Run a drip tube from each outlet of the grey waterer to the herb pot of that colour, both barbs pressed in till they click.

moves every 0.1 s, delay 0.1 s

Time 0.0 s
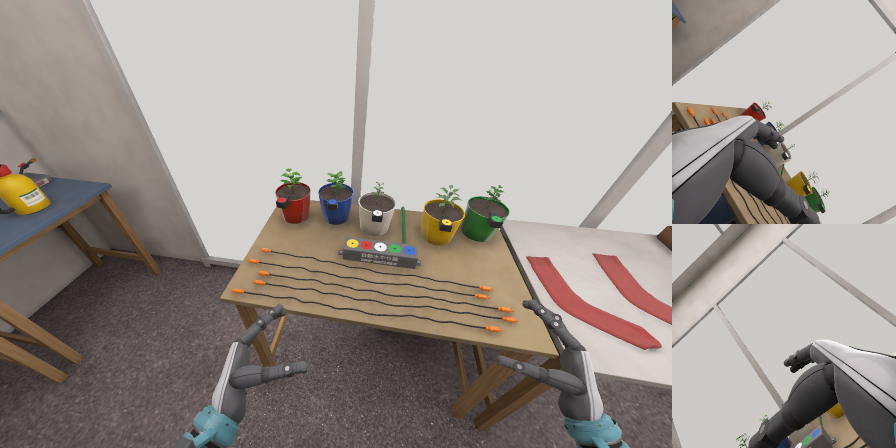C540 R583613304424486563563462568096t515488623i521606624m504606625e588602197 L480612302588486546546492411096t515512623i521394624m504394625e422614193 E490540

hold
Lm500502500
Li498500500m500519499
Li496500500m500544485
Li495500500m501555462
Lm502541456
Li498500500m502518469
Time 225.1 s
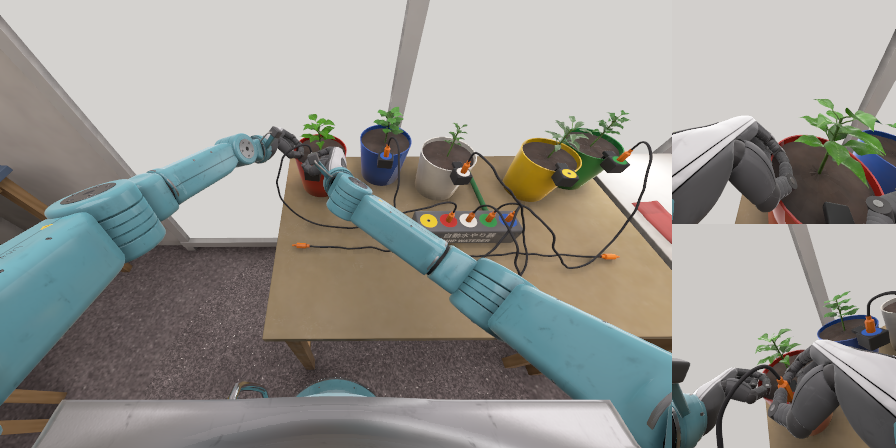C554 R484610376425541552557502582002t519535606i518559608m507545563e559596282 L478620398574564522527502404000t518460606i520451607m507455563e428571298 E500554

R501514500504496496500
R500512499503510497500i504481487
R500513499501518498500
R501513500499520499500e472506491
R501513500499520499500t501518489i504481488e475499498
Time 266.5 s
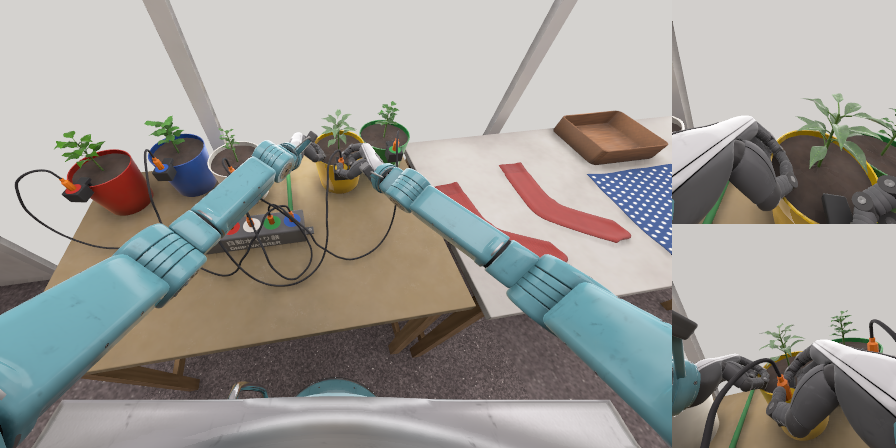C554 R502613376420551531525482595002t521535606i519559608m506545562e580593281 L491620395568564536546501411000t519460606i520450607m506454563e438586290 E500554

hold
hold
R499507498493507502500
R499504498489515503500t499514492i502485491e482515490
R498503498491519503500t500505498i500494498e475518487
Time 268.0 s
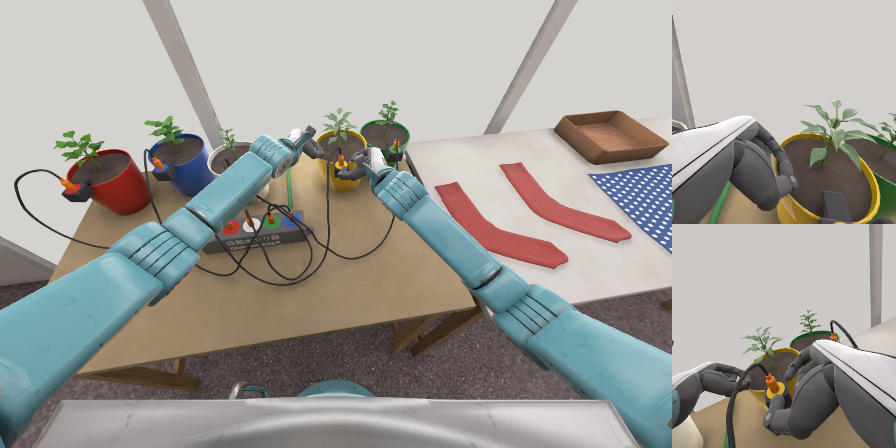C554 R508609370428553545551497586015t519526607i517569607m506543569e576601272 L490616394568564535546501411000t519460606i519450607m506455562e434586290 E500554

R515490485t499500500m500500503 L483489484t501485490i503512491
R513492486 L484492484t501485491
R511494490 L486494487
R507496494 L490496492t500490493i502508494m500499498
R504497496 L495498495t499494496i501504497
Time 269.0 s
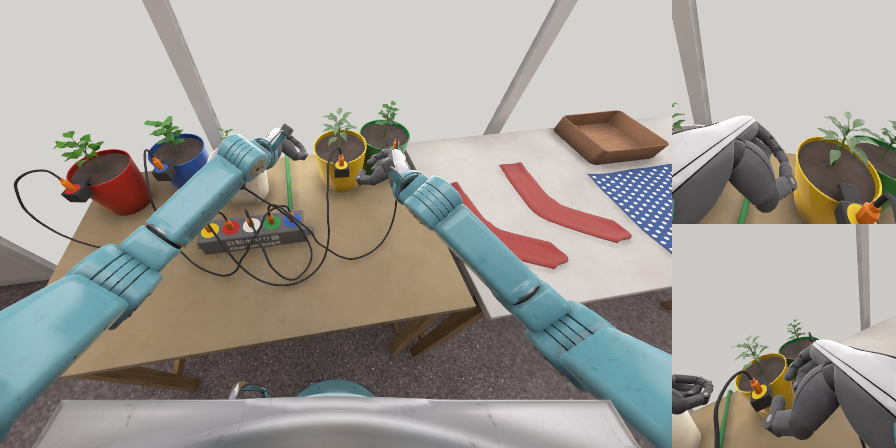C554 R517604361428553545551497586015t517526606i517569607m506543574e586602267 L481610385568564535546500411000t518461606i519448607m506455562e421590284 E500554

Lt501494496i502505496m500500504
R500500499 L499499499t502488493i503510493m500500501
R503497496500501500500 L496494493500499500500t502488492i502511492m500499497
R507493491t499496500i499503500 L491488486500498500500t501491495i501508495m500500497
R512488484498502499500t499491501i499508500 L484478475500497500500t500499500i500499500m500501500
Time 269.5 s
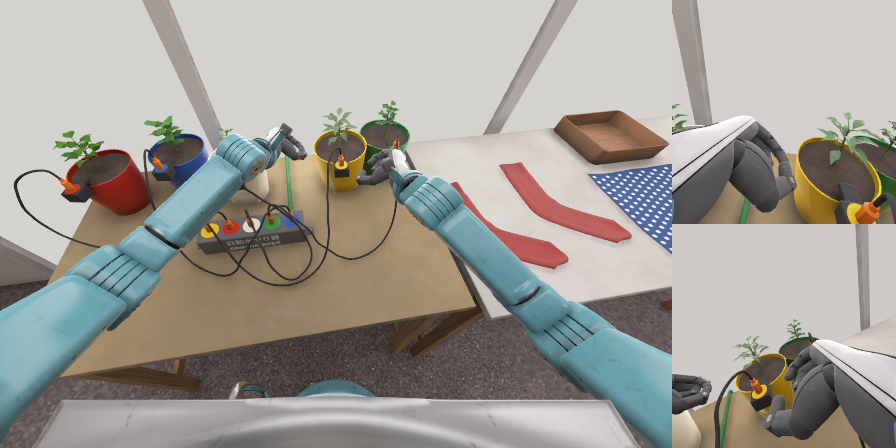C554 R517603361428552545551497586015t517526606i517569607m506543574e586602266 L480609384568564536546500411000t518460605i520449606m506456566e420590283 E500554

R516484478497503498500t497486506i498513506e517496493 L478471466500495499500t498515505i498481504m500499504
R522482476497505497500t498488508i499511508e520494493 L471467460500493499500t498525504i497472504m500500505
R526483477497505497500i499507507 L465466457500491500500t498525503i497472503e465498477
R530485479496505497500t499497503i500503503 L459469457500490500500t499516501i498484500m500500505e463495475
R533487482496505497500t499499501 L455474459500490499500t500507499i499494499m500501505e463493472
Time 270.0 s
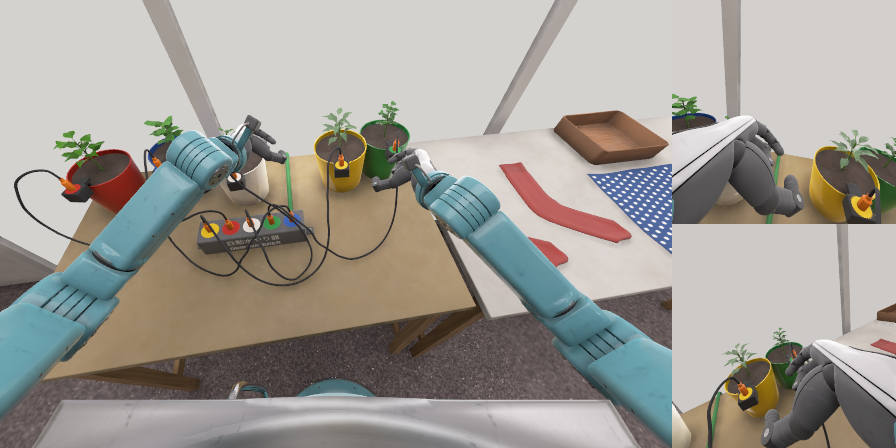C554 R527596350433557548557498582037t515511614i515583615m506543574e595600263 L467594366564564543556501417026t516481609i517424610m507456569e406592273 E500554

R531490486497504497500t501499500 L450480461500489499500t500502499e462491467
R526492490498503498500t501500500 L447485462500489500500i500501500e461487462
R518495493499502499500 L444492463500489500500e460482455
R511497496 L443498465500489499500t500499500e461477449
R505499498 L446503468500489499500i500501500e466473447
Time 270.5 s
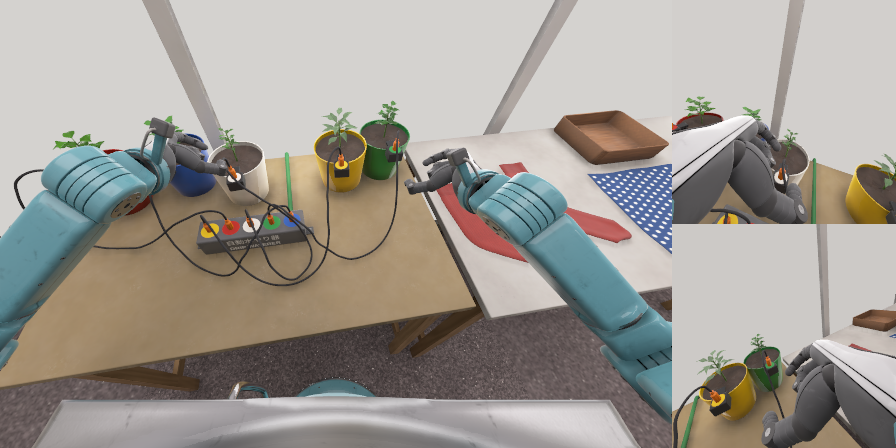C554 R542590343438561549562500578039t515510615i515584616m506543574e606595258 L440584346555562556571501430035t515487608i516419610m507457574e385586254 E500554

R502499500 L450506471500490499500e475475447
L451508473500492500500i500501500e492495445
L448511473500492500500e509514442
L448513474500492500500e515515445
L454512477500493500500e513506454
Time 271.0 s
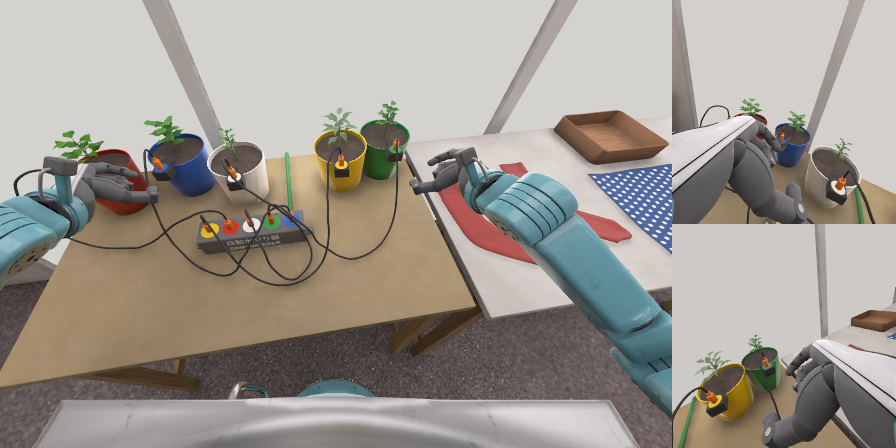C554 R543590343438562549562500578038t515510615i515584616m506543574e607594257 L412587330546561564582500442033t515486608i516420610m507457574e377580224 E500554

L465510483500495500500e509501467
R500501500 L476507489
L487504494
L495502497500499501500
hold
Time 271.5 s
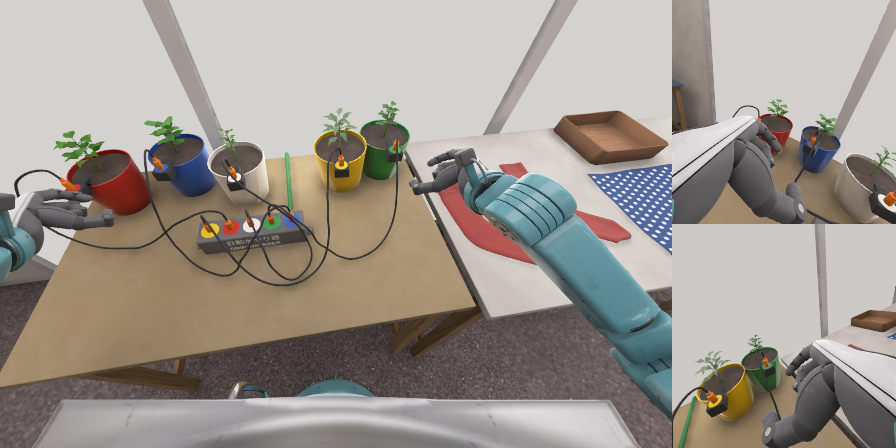C554 R543590343439562549562500578038t515510615i515584616m506543574e607594257 L396591322541561568586500448033t515486608i516420610m507457574e381582208 E500554

hold
hold
hold
hold
hold
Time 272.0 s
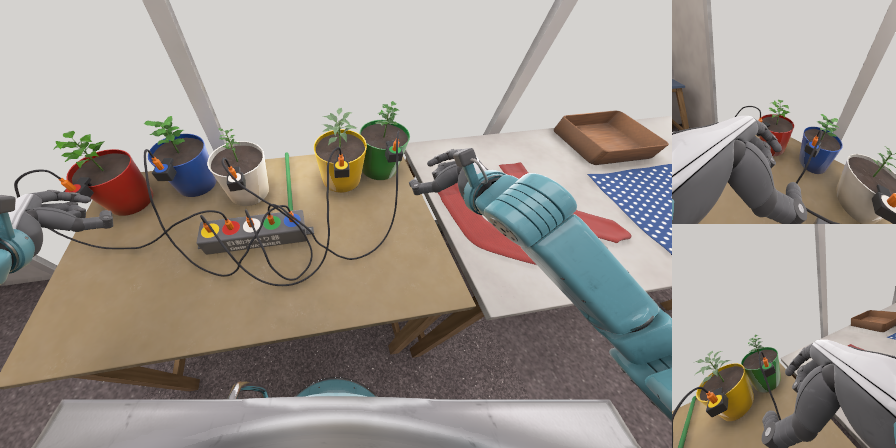C554 R543590343439562549562500578038t515510615i515584616m506543574e607594257 L395592322540562568586500449033t515486608i516420610m507457574e381582208 E500554

hold
hold
hold
hold
hold
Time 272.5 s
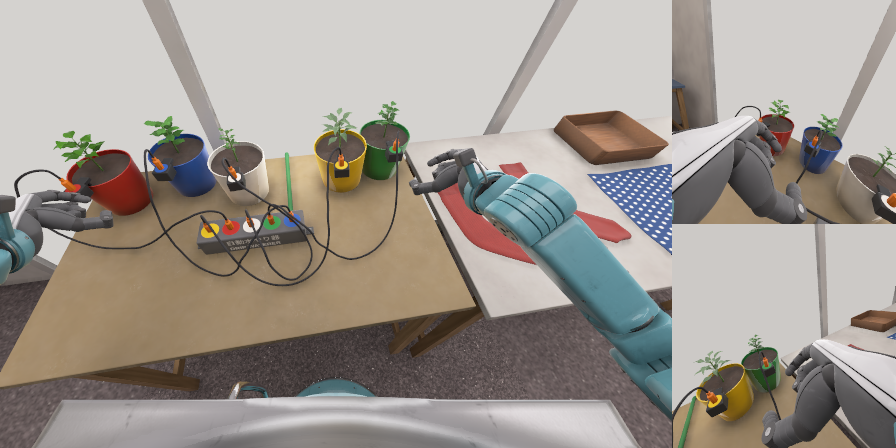C554 R543590343439562549562500578038t515510615i515584616m506543574e607594257 L395592322540562568586500449033t515486608i516420610m507457574e381582208 E500554

done
